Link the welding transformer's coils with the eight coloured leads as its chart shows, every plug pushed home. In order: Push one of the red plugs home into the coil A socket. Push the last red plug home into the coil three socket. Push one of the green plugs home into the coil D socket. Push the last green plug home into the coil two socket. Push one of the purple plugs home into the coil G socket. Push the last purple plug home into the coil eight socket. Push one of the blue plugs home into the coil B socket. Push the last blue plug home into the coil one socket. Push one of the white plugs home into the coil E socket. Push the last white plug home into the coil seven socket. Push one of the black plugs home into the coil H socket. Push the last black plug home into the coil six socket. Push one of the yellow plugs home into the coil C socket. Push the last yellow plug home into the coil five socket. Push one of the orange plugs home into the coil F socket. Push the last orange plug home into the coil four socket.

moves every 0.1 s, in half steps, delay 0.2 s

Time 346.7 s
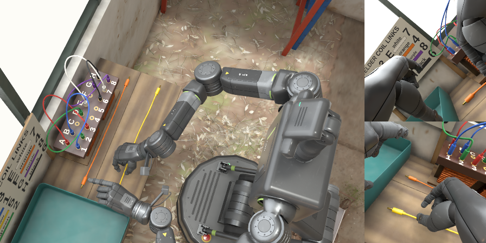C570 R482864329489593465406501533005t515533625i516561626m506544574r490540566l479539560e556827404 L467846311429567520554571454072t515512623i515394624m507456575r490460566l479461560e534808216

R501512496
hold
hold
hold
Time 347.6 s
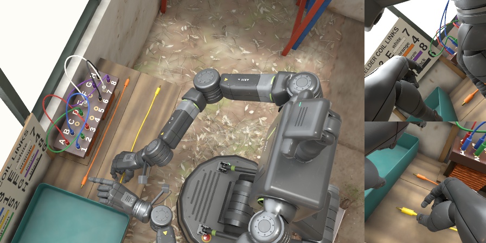C570 R481871325489593464404500528005t515533625i516561626m506544574r490540566l479539560e556830400 L469847314428567518554571454072t515512623i515394624m507456575r490460566l479461560e532812220

R500520494 L505568512
R504516498 L504568504e501532520
R503508503 L504554501e502520513
L504538501
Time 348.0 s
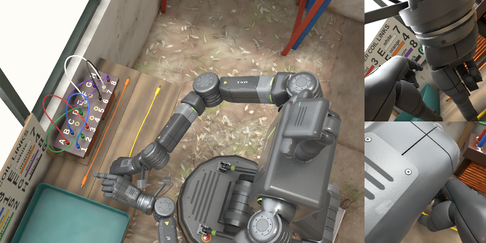C570 R480875322491593464403500524005t515533625i516561626m506544574r490540566l479539560e557831398 L470860318427567516555571456072t515512623i515394624m507456575r490460566l479461560e531820225

R501498501 L501524501
L501518501
L501510501
hold
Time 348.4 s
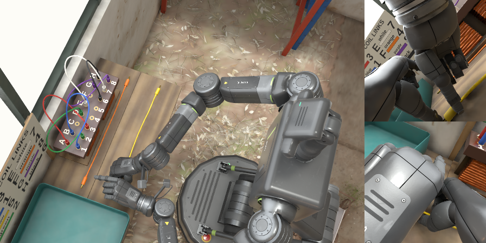C570 R480876323491593464403500524005t515533625i516561626m506544574r490540566l479539560e557831398 L470867318427567516555571456072t514512623i515394624m507456575r490460566l479461560e531822227

hold
Rt500506500i501494500 Lt502502499
Lt503503499
Rt499506500i500493500
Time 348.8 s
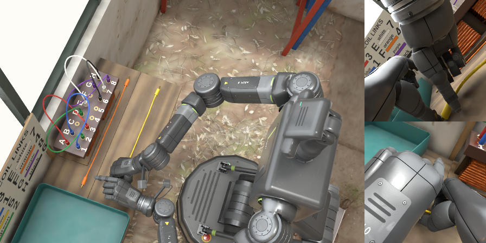C570 R480876323491593464403500524003t515534625i516561626m506544574r490540566l479539560e557831398 L470867318427567516555571456071t513511623i515394624m507456575r490460566l479461560e531822227

Rt500502499i500496499
Rt501507498i501492497m500500499r500500498l500500498 Lt504503499
Rt502510497i502490496m500500497r500500497l500500497
Rt501511496i502488496r500500497
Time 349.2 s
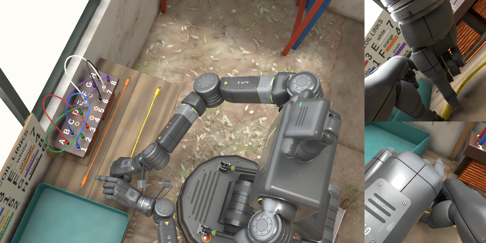C570 R480876323491593464403500524000t515536625i516557626m506544574r490540565l479539559e557831398 L470867318427567516555571456071t514511623i515394624m507456575r490460566l479461560e531822227

Rt501511497m500500497r500500497l501500497 Lt505502499
Rm500500497r500500497 Lt504501499
Rt501511497m500500497r500500497l501501498 Lt503500500
Rt501512496i502488496m500500497r500500497l500500498 Lt501500500
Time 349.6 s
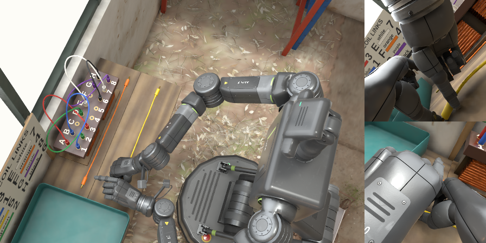C570 R480876323491593464403500524000t515537625i516556626m506544570r490540562l479539556e557831398 L470867318427567516555571456072t514512622i515394624m507456575r490460566l479461560e531822227

Rt501513495i502486495m500500497l500500498 Lt505500500
Rm500500497r500501497l500500498 Lt506499500
Rm500500497l500501498 Lt501499500
R503480505503496503500 L504482501t504499500
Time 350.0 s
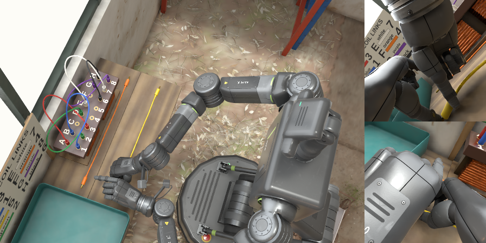C570 R480876323491593464403500524000t516538624i516556626m506544566r490540559l479540553e557831398 L470867318427567516555571456070t514510622i515394624m507456575r490460566l479461560e531822227

R506456511507492504500m500500497r499501499l500501499e488474519 L506456503t502499500
R507436519512488505500e485462529 L506432500t503499500
R507428522515486508500t500511497i502488496m500501498r500501499l500501499e483456531 L507422498t500495503i500505502
R505428521519482509500i502489496r500501499 L505422488t499491503i500512502
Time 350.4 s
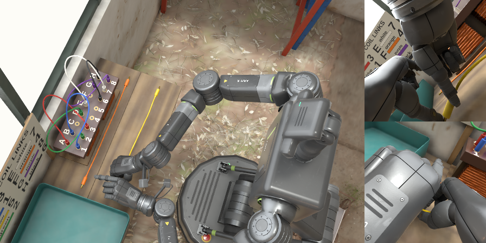C570 R480869324491594467402497520000t516538624i516555626m506544563r490541557l478541552e555827401 L470860318427567516555571456070t517509622i515394624m507456575r490460566l479461560e531820225

R504430514523478513500t500507498i501492497r500502499 L503422473t498487501i500516501
R502436510526474513500t500506498i501493498m500500502r500501501l501500501 L500430446i500512500
R500440506528472514500m500499503r500500502l501499502 L497438422t499493499i500510500
R500444506528474514500m500499503 L497454417t500492500i500512500
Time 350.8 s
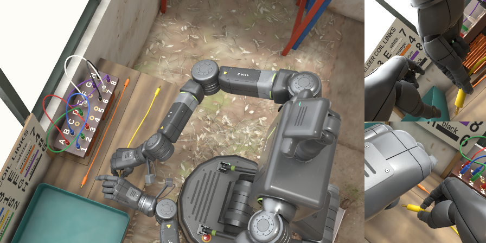C570 R481856328487597480401487504000t515538625i516556626m506545563r490543556l478542551e552818405 L471846312427567516555571456048t515496625i515411625m507456575r490460566l479461560e533811218

R500446506528474514500r500499502 L496462429t500487500i500512500
R500446506528474514500e486448509 L498476458i500511500
R499446507526472513500e488446508 L499488483t500490500i500512500e512480487
R499448507526472513500e491448508 Lt500491500i500512500
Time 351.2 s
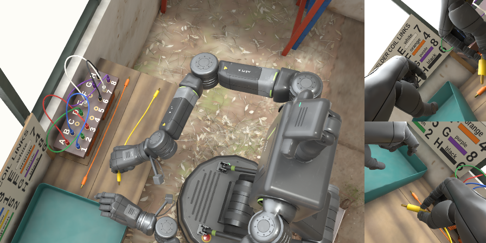C570 R480846329479598496404479483000t515537625i516555626m506544566r490542559l479541553e549809407 L470839299427567516555571456030t515484625i515424625m507456575r490460566l479461560e542802208

R499448507528472514500 Lt500491500i500506500
R500450508526474516500 Lt500490500i500505500
R498452511526474516500 Lt500497499i501506499m500500499r500500499l500500499
R495456514528474514500 L505498507498502496500i500502500l501500500
